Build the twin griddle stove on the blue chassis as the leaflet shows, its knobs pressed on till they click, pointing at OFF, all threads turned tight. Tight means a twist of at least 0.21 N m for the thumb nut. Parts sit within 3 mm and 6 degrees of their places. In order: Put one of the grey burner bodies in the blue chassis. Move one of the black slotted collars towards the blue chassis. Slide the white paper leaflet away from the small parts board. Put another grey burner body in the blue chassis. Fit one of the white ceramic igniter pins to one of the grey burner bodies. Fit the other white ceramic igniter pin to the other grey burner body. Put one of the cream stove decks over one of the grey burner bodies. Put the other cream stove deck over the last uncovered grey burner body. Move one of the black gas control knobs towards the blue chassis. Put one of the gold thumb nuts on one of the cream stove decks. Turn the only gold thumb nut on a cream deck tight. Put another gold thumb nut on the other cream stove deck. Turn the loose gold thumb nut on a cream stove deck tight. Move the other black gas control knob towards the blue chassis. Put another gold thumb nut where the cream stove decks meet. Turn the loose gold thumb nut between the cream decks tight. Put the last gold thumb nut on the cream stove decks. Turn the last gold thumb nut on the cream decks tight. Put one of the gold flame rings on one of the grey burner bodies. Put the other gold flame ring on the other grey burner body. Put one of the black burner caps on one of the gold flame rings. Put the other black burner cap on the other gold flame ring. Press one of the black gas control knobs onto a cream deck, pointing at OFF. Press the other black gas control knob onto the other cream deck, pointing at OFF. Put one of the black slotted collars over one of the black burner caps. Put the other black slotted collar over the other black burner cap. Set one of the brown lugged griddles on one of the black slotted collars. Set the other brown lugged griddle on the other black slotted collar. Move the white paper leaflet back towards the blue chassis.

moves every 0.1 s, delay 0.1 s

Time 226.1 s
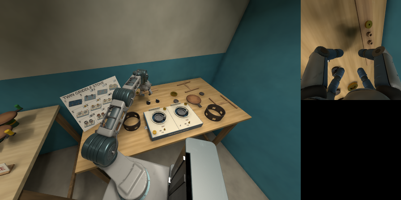C542 R485652453512591540570463562063t500459657i541500657m500541657r460500658e458592357 E423542

R461509546514516504500e478525522
R465512541511512504500e483525521
R471515534508508504500
R480517523506505502500
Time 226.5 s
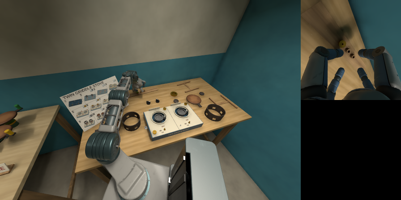C543 R469656470516584552583460538063t500459657i541500657m500541657r460500658e451602366 E423542

R490518513504502501500
R496512505
hold
hold
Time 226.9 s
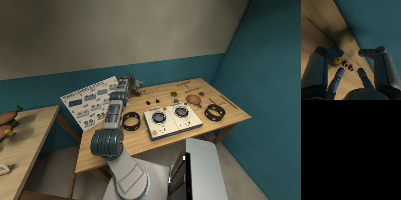C543 R465662475517582555585460534063t500459657i541500657m500541657r460500658e450606368 E423542

R500500500500500500500
hold
hold
R501507499
R501513499500501500500
